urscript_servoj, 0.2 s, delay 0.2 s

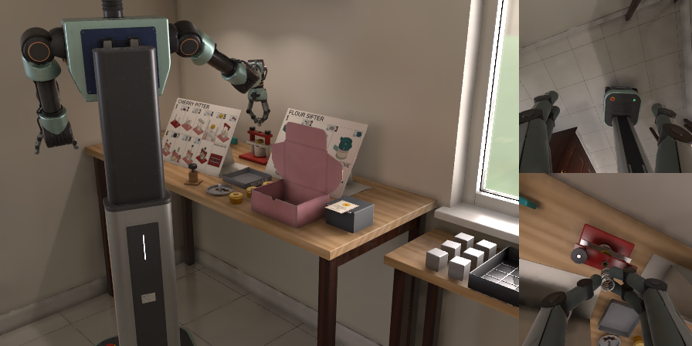R joints 25 52 56 43 -93 107, 452 -656 189, -3 -3 -100, -68 -73 4, 8, tips 0 -13 145, 12 13 146, -12 11 146. L joints 13 -5 101 -5 -114 89, 472 211 159, 0 0 -100, 0 -100 0, 126, tips 0 75 145, 12 -74 147, -12 -74 147. Torso joints 901. Base. Camera -1878 270 796, 88 -35 -32, -37 -93 -1
servoj([0.4419, 0.9033, 0.9755, 0.7505, -1.6246, 1.8604]) # right
rq_move(239) # right
set_thumb([0.000, -0.013, 0.145]) # right
set_index([0.012, 0.013, 0.146]) # right
set_middle([-0.012, 0.011, 0.146]) # right
servoj([0.2200, -0.0867, 1.7635, -0.0920, -1.9826, 1.5529]) # left
rq_move(0) # left
set_thumb([0.000, 0.075, 0.145]) # left
set_index([0.012, -0.074, 0.147]) # left
set_middle([-0.012, -0.074, 0.147]) # left
set_torso([0.901])
set_base([0.000, 0.000, 0.0000])

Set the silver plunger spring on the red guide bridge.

servoj([0.4704, 0.8761, 0.8951, 0.7337, -1.5703, 1.8168]) # right
rq_move(255) # right
set_thumb([0.000, -0.006, 0.142]) # right
set_index([0.012, 0.006, 0.143]) # right
set_middle([-0.012, 0.006, 0.145]) # right
